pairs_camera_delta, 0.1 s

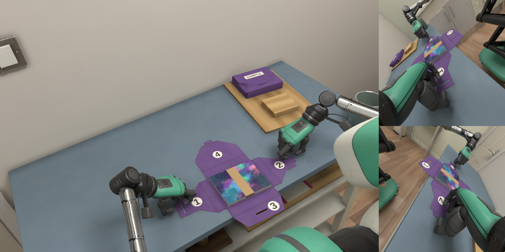R 333 105 1078, -2 78 62, -90 25 -35, 19, tips 16 23 106, 17 70 108, 6 43 74, -10 40 66, -21 39 60. L -30 243 967, 17 71 68, -89 41 -21, 18, tips 17 -24 107, 17 -70 107, 6 -44 74, -10 -40 66, -21 -39 60. Base. Camera 822, -8 -75 -66

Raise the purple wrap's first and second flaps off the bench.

R: position x=+2 y=+8 z=+7 rotation rx=+0.0 ry=+0.3 rz=-0.5 grip=-1 thumb thumb_x=+0 thumb_y=+0 thumb_z=+0 index index_x=+0 index_y=+0 index_z=+0 middle middle_x=+0 middle_y=+0 middle_z=+0 ring ring_x=+0 ring_y=+0 ring_z=+0 little little_x=+0 little_y=+0 little_z=+0 | L: position x=+4 y=+7 z=+8 rotation rx=+0.1 ry=+0.0 rz=-0.1 grip=+1 thumb thumb_x=+0 thumb_y=+0 thumb_z=+0 index index_x=+0 index_y=+0 index_z=+0 middle middle_x=+0 middle_y=+0 middle_z=+1 ring ring_x=+0 ring_y=+1 ring_z=+0 little little_x=+1 little_y=+0 little_z=+0 | base forward=+0 left=+0 turn_left=+0.0
